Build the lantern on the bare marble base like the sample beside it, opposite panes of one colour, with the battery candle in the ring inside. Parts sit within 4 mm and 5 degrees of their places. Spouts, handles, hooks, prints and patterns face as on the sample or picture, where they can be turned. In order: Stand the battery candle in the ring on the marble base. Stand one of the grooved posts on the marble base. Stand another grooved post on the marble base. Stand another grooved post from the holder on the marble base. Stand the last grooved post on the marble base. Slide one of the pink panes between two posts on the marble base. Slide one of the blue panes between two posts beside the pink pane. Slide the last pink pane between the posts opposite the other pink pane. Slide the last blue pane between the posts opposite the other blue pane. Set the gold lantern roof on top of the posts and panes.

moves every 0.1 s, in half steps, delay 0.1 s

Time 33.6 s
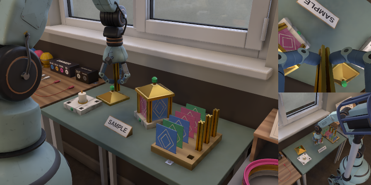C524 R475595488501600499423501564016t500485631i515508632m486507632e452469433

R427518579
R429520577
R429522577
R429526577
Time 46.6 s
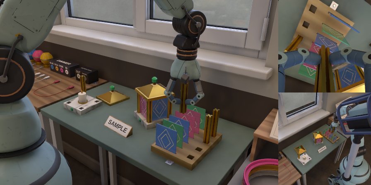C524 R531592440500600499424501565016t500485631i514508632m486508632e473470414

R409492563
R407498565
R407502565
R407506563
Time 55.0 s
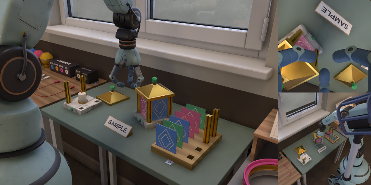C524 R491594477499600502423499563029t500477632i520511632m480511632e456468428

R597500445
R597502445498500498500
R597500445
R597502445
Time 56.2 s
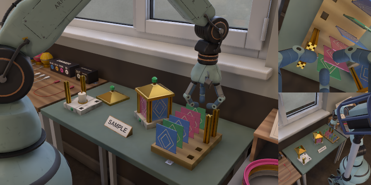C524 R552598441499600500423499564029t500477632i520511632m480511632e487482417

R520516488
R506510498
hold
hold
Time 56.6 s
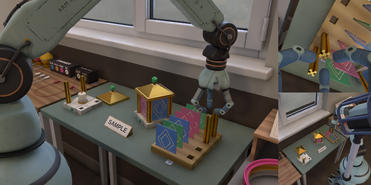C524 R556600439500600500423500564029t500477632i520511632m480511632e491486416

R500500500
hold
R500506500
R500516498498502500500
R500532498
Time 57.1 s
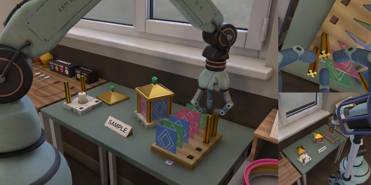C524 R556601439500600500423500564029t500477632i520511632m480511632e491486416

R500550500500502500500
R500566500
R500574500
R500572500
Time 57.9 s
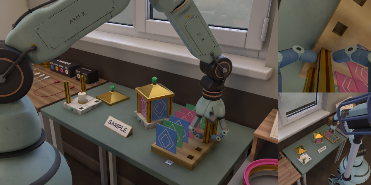C524 R556625439500600500424500565029t500477632i520511632m480511632e500499420

R500506500
hold
hold
Rt500505500i496498500m504498500
hold
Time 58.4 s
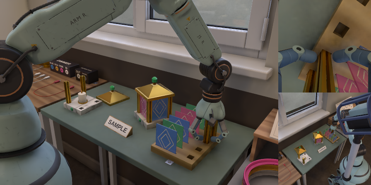C524 R556626439500600500424500565029t500478632i520511632m481511632e500500420

Rt500504500i496498500m504498500
Rt500503500i496498500m504498500
Rt500503500i496498500m501500500
Rt500501498i497498497m504498497
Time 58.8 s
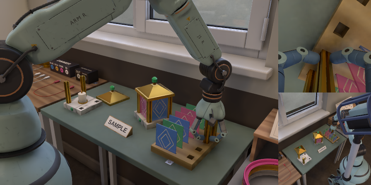C524 R556626439500600500424500565019t500483632i515509633m484509633e500500420

Rt500503497i493496494m508496494
Rt500504497i492496494m509495494
hold
Rt500504498i491496494m510495494
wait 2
R500486500t500503498m509496494
R500470500
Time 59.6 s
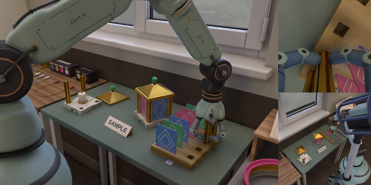C524 R556626439500600500424500565016t500485631i515507632m485508632e500500420

R500446500
R500426500
R498416500
R494412504
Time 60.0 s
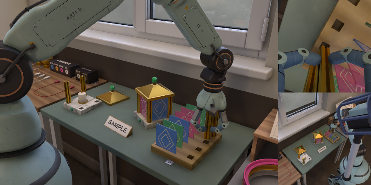C524 R556616439500600500424500565016t500485631i515507632m485508632e496494419

R474420514500494502500
R450432527500486502500
R427448539500474500500
R415464547500466500500
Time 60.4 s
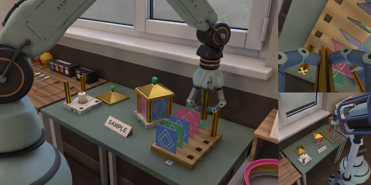C524 R550599442500600500421500561016t500485631i515507632m485507632e487482417

R407474551500464500500
R405482551500464502500i491497495
R405488551500464502500
R403494551500464502500m510497494
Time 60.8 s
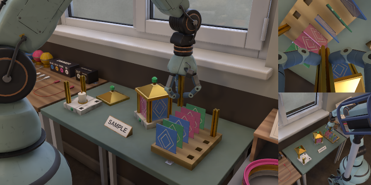C524 R531593453501600500408501539016t500485631i515507632m485507632e474473420

R405498551500462502500
R403500553500462502500
R403504553500464502500
R403506553502464500500
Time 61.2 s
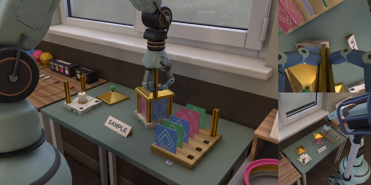C524 R510592464500600499401500512016t500485631i514507632m485508632e464469423

R405508551502464500500
R403510551500462502500
R403514551500462502500
R405518551502464502500
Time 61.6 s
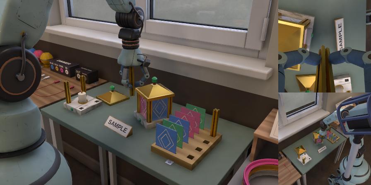C524 R489594475501600499401500484016t500485631i514507632m485508632e456467427

R405520551502464502500
R405522551500464502500
R405526551500464502500
R407530551502464500500
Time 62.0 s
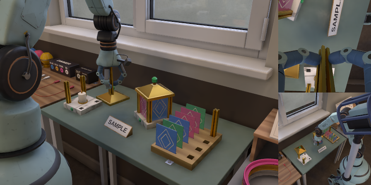C524 R466599487500600499411500454016t500485631i514507632m485508632e448470437

R409536549502464502500
R411540547500464502500t500502498
R417550545500464502500
R425556539502468502500
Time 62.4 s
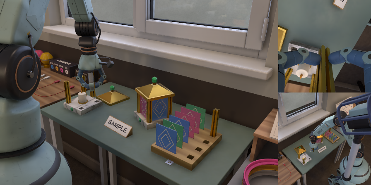C524 R449606497500600499425500434016t500485631i514507632m485508632e442475445

R446558527502478500500m510497493
R468552518t500503498
R486538508i490497494
R496522504
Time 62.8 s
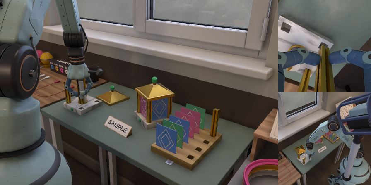C524 R436618503500600499437500423016t500485631i515507632m485508632e437483455

R500510500
hold
hold
Rt500503499m511497493
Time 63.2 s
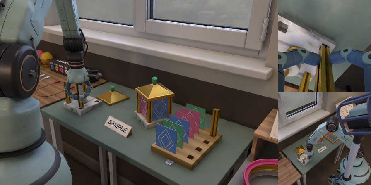C524 R436621504500600500436500423016t500485631i514507632m485508632e437486457

R500500500
R498504500500502502500
R498510500498502502500i490498494
R500512500498502500500m510497493
R500512500
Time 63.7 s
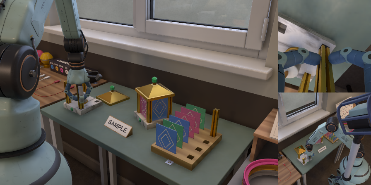C524 R436622504499600499436499423016t500485631i514507632m485508632e437486457

R500512498
R500512498i491498494
R500510500
hold
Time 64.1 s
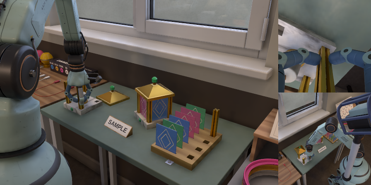C524 R436624504499600499435499424016t500485631i514508631m485508632e437488458

Ri490497494
Rm511496493
R500506498t500503498i489497494
R500512498
R500518498
R500520500
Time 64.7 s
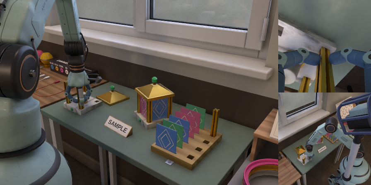C524 R436625504499600499435499424016t500485631i515508631m486508631e437488459

R500522500
R500524498
R500522498
Rt500505497i490494493m510495493
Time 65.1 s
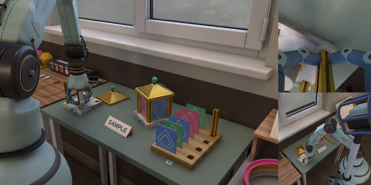C524 R436627504499600500435499424016t500485630i515508631m486508631e437490460

Ri489494493m511494493
R500518500500500500500
Rt500506497
hold
Rt500504498i491495495m509496495
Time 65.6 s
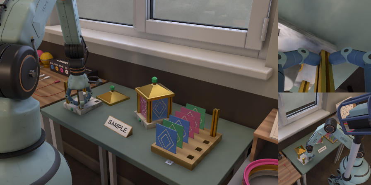C524 R436627504499600500435499424016t500485630i515508631m486508631e437490460

Rt500501499i497498498m503498498
Rt500499500i501500500m499500500
Rt500496500i503502500m497502500
R500518498t500495500i503502500m496502500
Rt500497500i502502500m497502500
Rt500498501
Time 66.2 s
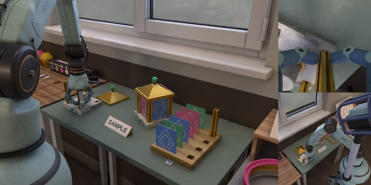C524 R436628504499600500435500424023t500480630i518509631m483509631e437490460

Rt500498502i501501501m499501501
R500516498i501501501m499502501
R500506498t500498501i501501501
R500488498i501501501m499501501
R500460498
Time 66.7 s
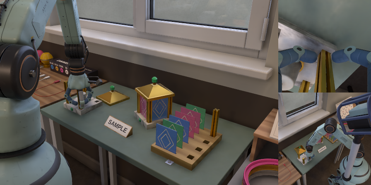C524 R436627504499600500435499424028t500478632i519510632m481511632e437490460

R500430498
R500410500
R500408500
R502420498
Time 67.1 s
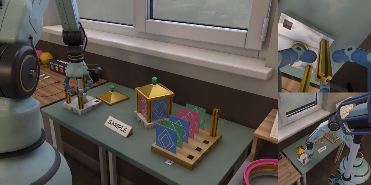C524 R436612504499600500435500424029t500477632i519511633m481511633e437481453

R510438496498502500500
R534452486498506500500
R558458477500512500500
R580468467500522500500
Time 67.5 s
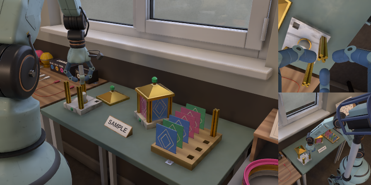C524 R441598502499600500433500426029t500477632i519511633m481511633e437473444

R593476461498532500500
R595482459498536500500
R597486461500538500500
R599490461500538500500
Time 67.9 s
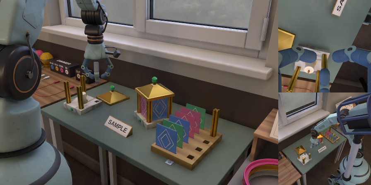C524 R460593493499600500417499444029t500477632i519511633m481511633e445469436

R599492459498536498500
R599494459498536498500
R599496459500536498500
R599498459500536498500
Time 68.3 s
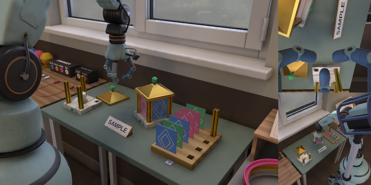C524 R481592484499600500405499469029t500477632i519511633m481511633e452468431

R599500457498536498500
R597500459498538500500
R599500459500538500500
R599502459500536498500
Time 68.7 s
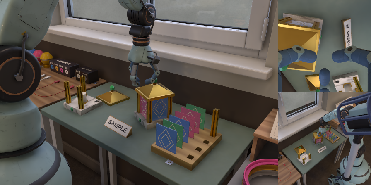C524 R503591475498600500400498496029t500477632i519511633m481511633e461470428

R597504459498536498500
R597504459498536498500
R597506459500536498500
R597508459500536498500
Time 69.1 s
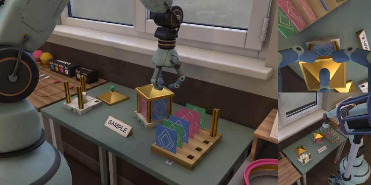C524 R524592466499600500403499523029t500477632i519511633m481511633e470474426

R599508459498536498500
R599510459498536498500
R597514459500536498500
R595516459500536498500
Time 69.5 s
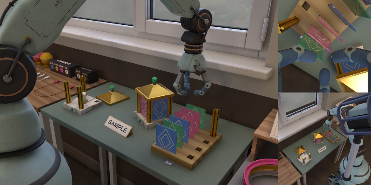C524 R545594457499600500413500549029t500477632i519511633m481511633e482481424

R589518463500532500500
R572520471500520498500
R550522479
R526518488
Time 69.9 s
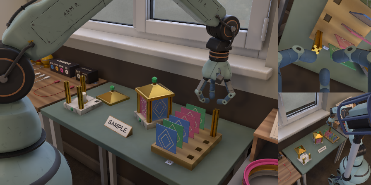C524 R562598450499600500423499564029t500477632i519511633m481511633e493491421

R510514494
R504508498
R500504500500500500500
hold
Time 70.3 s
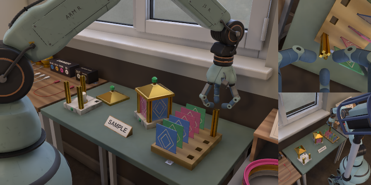C524 R565601449500600500423500564029t500477632i519511633m481511633e496494421

hold
R500510502
R500524502
R500542500
R500558500
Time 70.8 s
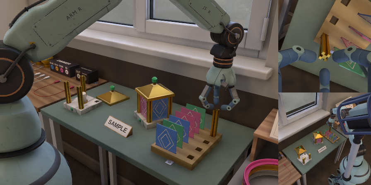C524 R564603449500600500423500564029t500477632i519511633m481511633e496495421

R500570500
R500574500
R500568500
R500556500
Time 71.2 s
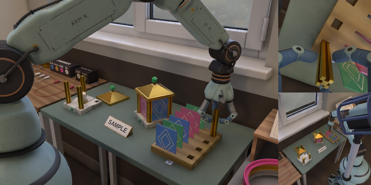C524 R564617449500600500423500564029t500477632i519511633m481511633e500503423

R500538500
R500522500
hold
R500502500
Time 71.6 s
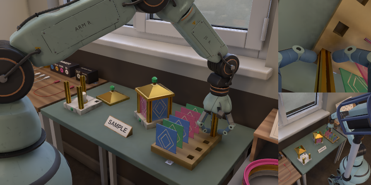C524 R564626449500600500423500564029t500477632i519511633m481511633e503509424

hold
hold
Rt500505500i495498500m504498500
hold
Rt500505500i495497500m504498500
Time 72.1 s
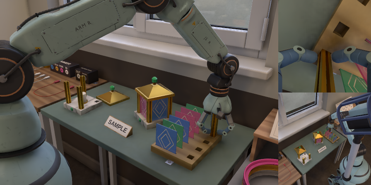C524 R564626449500600500423500564025t500480632i517510633m482510633e503509424

Rt500504500i496498500m504497500
Ri500500499
Rt500500499i496498497m504498497
Rt500503497i491495494m508496494
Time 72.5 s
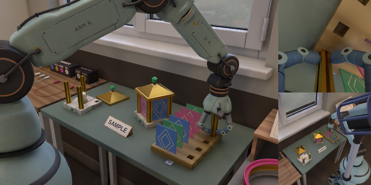C524 R564626449500600500423500564018t500484633i515509633m485508633e503508424

hold
Ri493496496m507497496
R500500500i493497496
Rt500502498m506498496
hold
Ri494497496
R500492500t500502499
R500480500
R500460500
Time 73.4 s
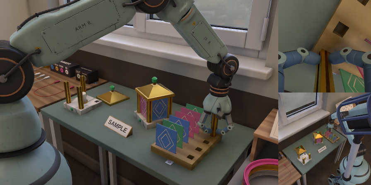C524 R564625449500600500423500564016t500484631i514507632m485507632e502507424

R500436500
R498412500498502500500t500503498i492497495m507498495
R490400500498506500500t500504498i491497495m508497495
R472400506500514500500t500504497i490496494m509497494
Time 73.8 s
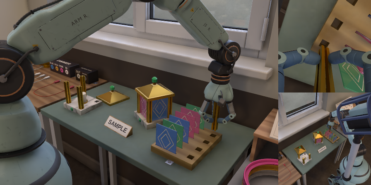C524 R564613449500600500424500565016t500484631i514507632m485507632e499500423

R448410509500524502500
R428426513500530502500
R412442519500534500500t500504498
R402462525500534500500
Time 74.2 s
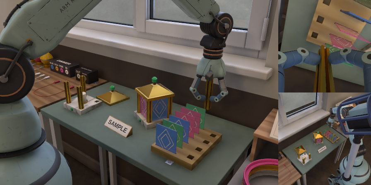C524 R554594451500600500435500576016t500484631i514507632m485507632e488484421

R398476529500534502500
R396488533498534502500
R397496537498534502500
R397502541500534502500
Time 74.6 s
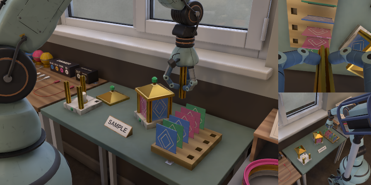C524 R532588457501600500456501590016t500484631i514507632m485507632e473473421

R397508543500534502500m509497495
R401514547500534502500
R405518551500534502500
R405522555502534502500
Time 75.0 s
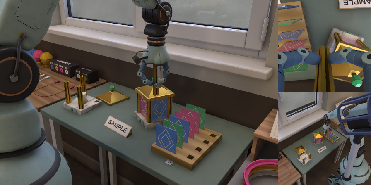C524 R511589466500600499481501598016t500484631i514507632m485507632e463468423

R407524557502536502500t500503498i491497495
R411526559500536502500
R413530563500534500500
R417532567502534500500
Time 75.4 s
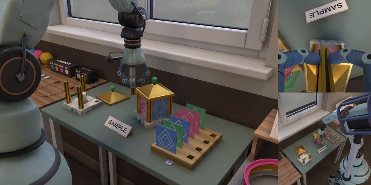C524 R491594478500600499507501600016t500484631i514507632m485507632e457469429

R421532567502534502500
R423536571500534502500
R425538573500534500500
R429540575502536500500
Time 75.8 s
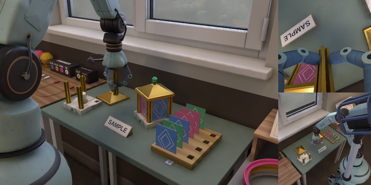C524 R474601493500600499531501595016t500484631i514507632m485507632e452474440

R433542575502536500500
R437544575502534502500
R441546575502532502500
R451544565502524500500
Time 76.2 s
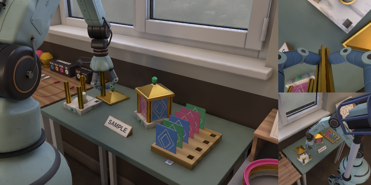C524 R459611509500600500555500584016t500484631i514507632m485507632e447484453

R463538547
R478530530m509498494
R492520514
R498512506t500501499i494499496m506499496
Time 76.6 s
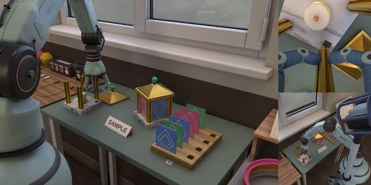C524 R450619520500600500563500577016t500484631i514507632m485508632e443493461

hold
hold
Ri493498496
Rt500502499m507498496
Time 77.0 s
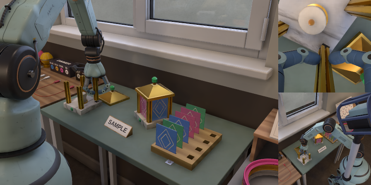C524 R450621521500600500563500578017t500484631i514508632m485508632e443495462

R502502500500502500500
R502506500502502500500
R502510502
R502510502
R502510500
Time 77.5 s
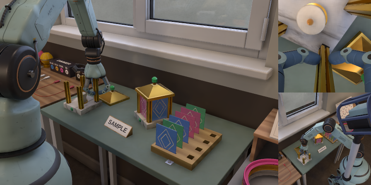C524 R450622521500600501564499577016t500484631i514508632m485508632e443495463

R500510500
R500512500
R500512500t500503498i492497495m508498495
R500512500t500504498i491496494m509497494
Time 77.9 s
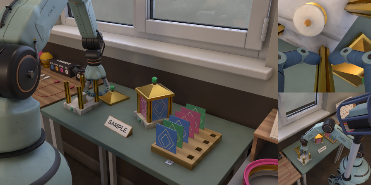C524 R451624522500600501564499577016t500484631i514508632m485508632e444497464

Ri490496494m510497494
Rt500505498i489496494
Rm511497494
hold
R500510498
R500516498502500498500m510497494
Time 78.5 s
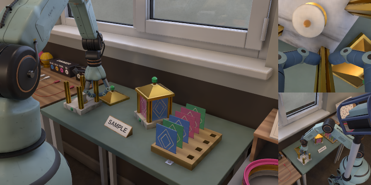C524 R450624522500600502564499577016t500484631i514508632m486508632e444497464

R500522500
R500526500
R500526500
R500526500
